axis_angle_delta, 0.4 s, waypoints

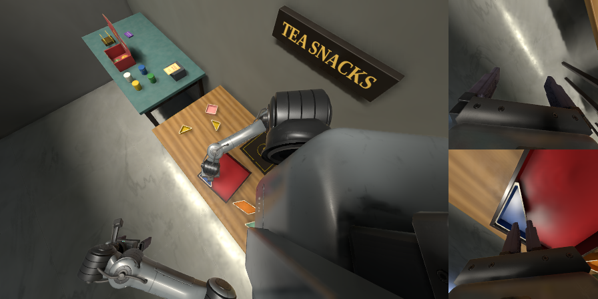R 270 -218 881, 11 2 -99, -98 -14 -12, 16. L 514 113 1049, 7 -6 -100, -100 -6 -6, 94. Base. Head -83 69. Camera 166 -56 1761, 4 -36 -93, -99 -12 0

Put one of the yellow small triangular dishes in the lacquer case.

right position: 4.5 -6.0 2.3; rotation: 0.01 0.01 -1.00 13.6; gripper: 1.9
left position: 0.0 0.0 0.0
base: 0.0 0.0 0.0
